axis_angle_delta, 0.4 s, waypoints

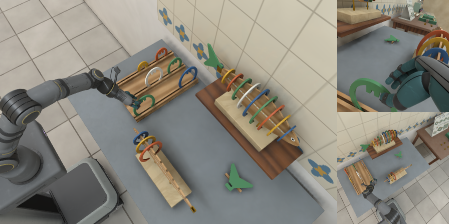R 591 -31 169, 54 0 -84, 0 -100 0, 17, tips 13 24 104, 18 53 105, 3 55 105. Base. Camera 396 -542 1145, 25 35 -90, 80 -59 -1

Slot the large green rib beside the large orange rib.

position: 0.7 0.1 -1.0; rotation: -0.41 -0.85 0.35 0.6; gripper: 1.3; thumb: 0.0 0.2 0.1; index: 0.0 -0.1 0.0; middle: 0.0 -0.2 0.0
base: 0.0 0.1 -0.1
